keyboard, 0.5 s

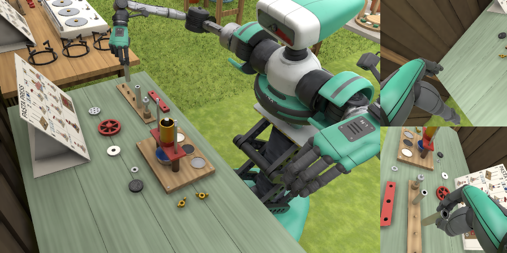R -251 632 1108, 0 100 1, 2 1 -100, 12, tips 15 33 124, 24 59 126, 5 60 125, -10 41 56, -22 41 51. L 239 406 335, 0 100 0, 97 0 23, 96, tips 15 12 123, 21 -106 124, 4 -106 125, -13 -107 122, -28 -104 102. Base. Camera 1592, 2 67 74, 100 -3 0

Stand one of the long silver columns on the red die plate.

R> d41 r76 s83 e1 x12 index 0 -1 -1
